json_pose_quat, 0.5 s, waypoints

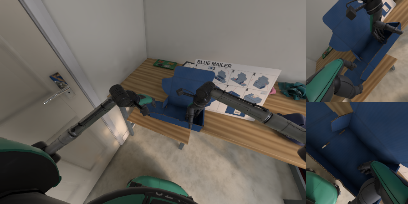R 454 -106 828, -56 2 -83, 83 -1 -56, 96, tips 16 -12 123, 21 107 124, 4 104 125, -12 107 121, -28 104 102. L 431 124 893, 2 0 -100, -88 47 -2, 57, tips 15 -34 124, 21 -106 124, 4 -106 126, -10 -38 59, -21 -38 54. Base. Head 12 42. Camera 117 18 1329, 66 15 -74, 21 -98 -2
{"right": {"position": [0.454, -0.106, 0.828], "rotation": [0.214, -0.682, -0.670, 0.203], "gripper": 0.096, "thumb": [0.016, -0.012, 0.123], "index": [0.021, 0.107, 0.124], "middle": [0.004, 0.104, 0.125], "ring": [-0.012, 0.107, 0.121], "little": [-0.028, 0.104, 0.102]}, "left": {"position": [0.431, 0.124, 0.893], "rotation": [0.008, -0.514, 0.858, -0.005], "gripper": 0.057, "thumb": [0.015, -0.034, 0.124], "index": [0.021, -0.106, 0.124], "middle": [0.004, -0.106, 0.126], "ring": [-0.010, -0.038, 0.059], "little": [-0.021, -0.038, 0.054]}, "base": [0.000, 0.000, 0.000], "head": [0.210, 0.741]}

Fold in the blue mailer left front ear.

{"right": {"position": [0.454, -0.107, 0.819], "rotation": [0.225, -0.677, -0.668, 0.213], "index": [0.023, 0.110, 0.123], "middle": [0.005, 0.127, 0.119], "little": [-0.028, 0.105, 0.102]}, "left": {"position": [0.415, 0.132, 0.841], "rotation": [0.002, -0.505, 0.863, 0.000], "gripper": 0.056, "index": [0.021, -0.105, 0.125], "middle": [0.004, -0.107, 0.126]}, "base": [0.000, 0.000, 0.001]}
